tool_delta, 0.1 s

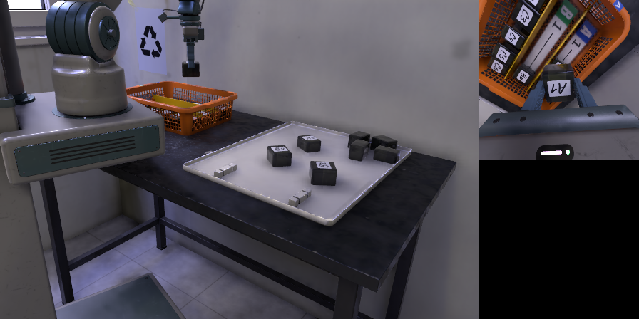R -159 199 1321, 0 100 0, -15 0 99, 51. Base. Camera 379, 1 38 92, 100 -3 0

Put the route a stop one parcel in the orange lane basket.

R547551505500500447496 B500500500
